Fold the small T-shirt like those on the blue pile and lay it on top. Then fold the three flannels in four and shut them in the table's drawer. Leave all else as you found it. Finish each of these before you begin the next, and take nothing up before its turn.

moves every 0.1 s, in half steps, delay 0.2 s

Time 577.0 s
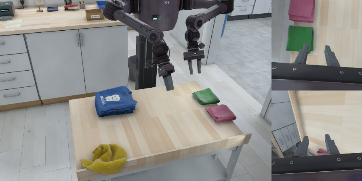C535 R548686521526578443478562575040e468605595 L589687565513588455404500472040e636607639

B511462500
B513456501
B514451501
B515446501
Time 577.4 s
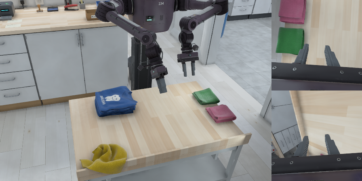C535 R537687513526578444478562575040e457605588 L578687557513588455404500472040e624607632

B517443501
B518440501
B518437501
B518436501
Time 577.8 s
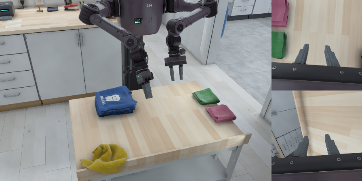C535 R514686499526578444477562575040e431605571 L555687543514588455404500471040e599607616

B519436501
B519436501
B518438502
B517440502
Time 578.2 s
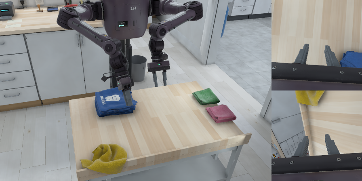C535 R490686483527578444477562575040e406605555 L530687527514588455404500471040e574607600

B516443501
B515448501
B514453501
B512458501
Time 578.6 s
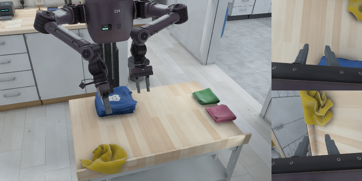C535 R467687468527578444477562575040e385605541 L508687513514588455404501471040e552607587

B510464500
B508471500
B507478500
B504485501
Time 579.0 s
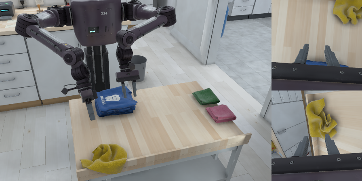C535 R454687459527578444477562575040e373605533 L494687504514588456404501471040e541607580

B502493500
hold
hold
R501498502
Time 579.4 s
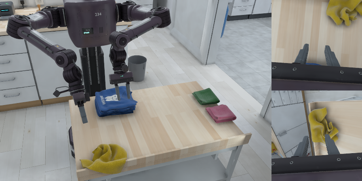C535 R448687455527578444477562575040e367605529 L488687500514588456404501470040e535607576

hold
hold
hold
hold
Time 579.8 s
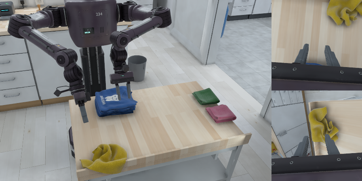C535 R448686455527578444477562575040e367605529 L489687500514588455404500470040e535607576

hold
B500498500
B500489499
B499474499
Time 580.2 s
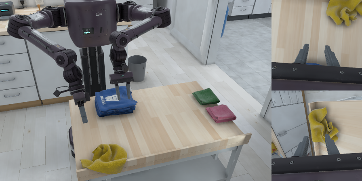C535 R448686455527578444477562575040e367605529 L489687500514588455404500471040e534607575

B499462499
B499456498
B499458497
B499468498
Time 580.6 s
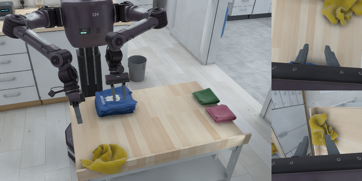C535 R440686453526578444477562575040e358605527 L480687498514588455404500471040e525607573

B500485500
hold
hold
hold
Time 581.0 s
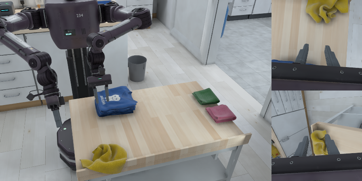C535 R422687449527578444478562575040e345605523 L463687493514588455404501471040e512607569

hold
hold
hold
hold
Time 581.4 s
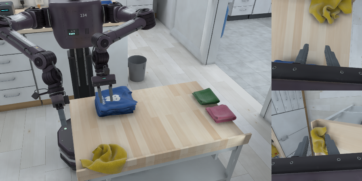C535 R426686449526578444477562575040e345605523 L467687494513588455404500471040e512607569

hold
hold
R501498502498498499490
R498500499496496499500
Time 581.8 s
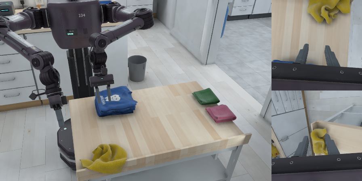C535 R425686449527578444477562575040e344605523 L465687493514588455404500471040e512607569

R497502497495492496500
R499502498491488495500
R499504496487486494500
R500506494486482492500
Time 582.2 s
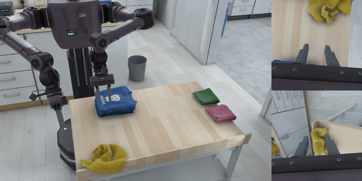C535 R425687448531576443475565572033e341606524 L465687493514588455404500471040e512607569

R500508494484478491500
R500506492483476488500
R500506492481476488500
R500508494481474488500
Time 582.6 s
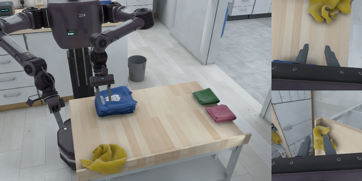C535 R425689446543567440470574560030e335610525 L465687493514588455404500471040e512607569

R500508494479472487500e477542506
R498508491478472489500e482544505
R498508491478472489500e493540502 Le497502497
R500506494477472487500e502534501
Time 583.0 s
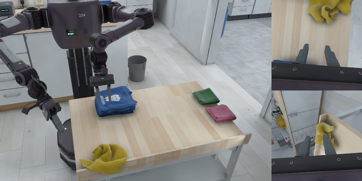C535 R425690445559555441466583545030e330615526 L465687493514588455404500471040e512607569

R500508494479472487500
R500508494481472488500
R499506496481474488500
R499504498481478488500
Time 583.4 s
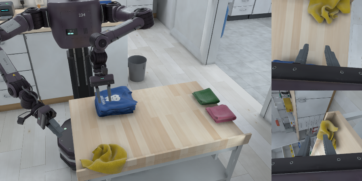C535 R424693442575541447467591523030e329623527 L465687493514588455404500471040e512607569

R499504498482480490500
R500504500486480492500
R500502500488484492500
R500502500489488495500
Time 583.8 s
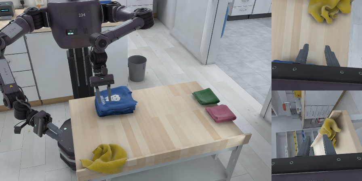C535 R424695441587526458472596502030e334633527 L465687493514588455404500471040e512607569

R499502502493492496500
R501500502497494497500
hold
R501496502
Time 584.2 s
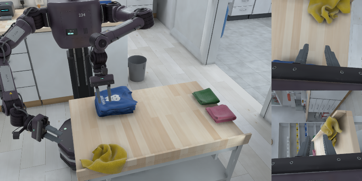C535 R424696440591520465477597494030e338639527 L465687493514588455404500471040e512607569

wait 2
R501498504
R501504504e509512498 Le498508499
R501510504e509520498 L501496502e498512499
R501516502e509526498 Le498514501
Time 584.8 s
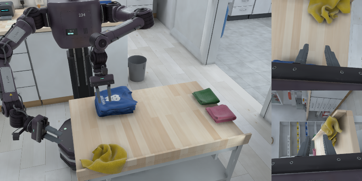C535 R424696440592520465477597494030e338639527 L465687493514588455404500471040e512607569

R499522502e509532498 Le498516501
R501528504e508538500 Le498520501
R501530502e508542500 Le498518501
R501536504e509546498 Le496520501
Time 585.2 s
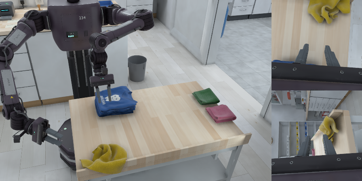C535 R424701440592520465477597494030e338645527 L465687493514588455404500471040e512610569

R501538504e509548498 Le495524503
R501536502e506546500 Le495526503
R499534502e506546500 Le496526501
R501534504e508544500 Le496524501
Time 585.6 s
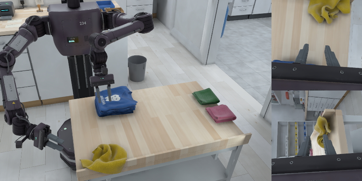C535 R424710440592520465477597494030e338654527 L465687493514588455404500471040e512615570

R501532504e509540498 L501500502e496520501
R501526504e509536498 Le494518500
R501520502e506530500 Le494516500
R501514502e508524500
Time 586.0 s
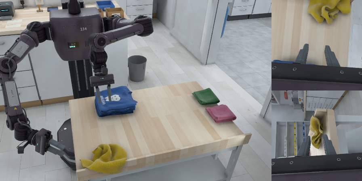C535 R424717440592520465477597494030e338660527 L465687493514588455404500471040e512618571

R501508504e508518500 L501500504
hold
hold
hold
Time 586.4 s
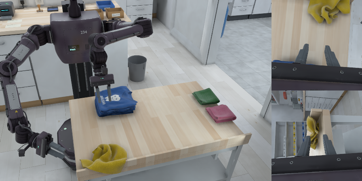C535 R424720440592519465477597494030e338664527 L465686493514588455404500471040e511620572

R507498498498500501497
R517500493498502499500
R527500487498504499500
R534502483498506499500
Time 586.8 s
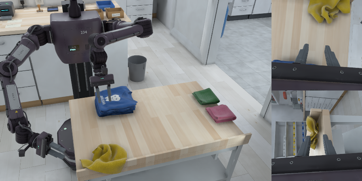C535 R425721439592519465477597493030e340665527 L465687493514588455404500471040e511620572

R539502480498508499500
R543502482498506499500
R541500483498504501500
R537500488499504502500
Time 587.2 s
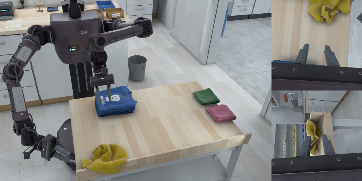C535 R432722435590518461477597493027e349669526 L465687493514588455404500471040e511620571

R531498493
R528500496
R528498498
R527498500
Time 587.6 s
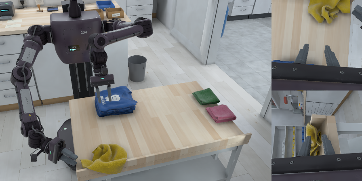C535 R440722431589519459476597493027e358672526 L465687493514588455404500471040e511620572

R525496501
R524498503
R522496504
R517496505
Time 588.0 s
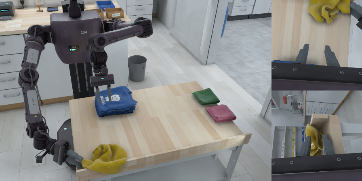C535 R446723430589519459476597493027e366675528 L465687493514588455404500471040e511620572

R511496505
R507496506e513506504
Re506504502
R498494506
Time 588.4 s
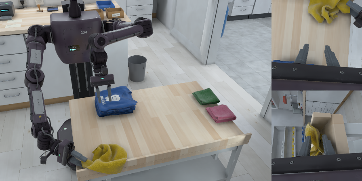C535 R449723430589519459476597493027e370676529 L466687493514588455404500471040e511620572

R500494508
hold
hold
R498494508500500500473
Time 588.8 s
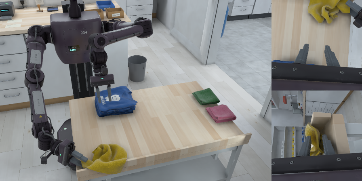C535 R450723430589519459476597493027e369676529 L465687493514588455404500471040e511620572

hold
R497494510
hold
R497494510
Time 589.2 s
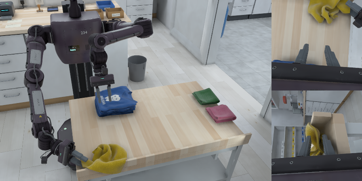C535 R450723430589519459476597493023e368675528 L465687493514588455404500471040e511620572

R499494510
R499494510
hold
hold
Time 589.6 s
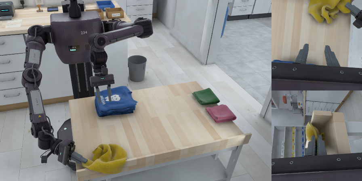C535 R450723431589519459476597493003e366675528 L465687493514588455404500471040e511620572

hold
hold
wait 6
R497494510
hold
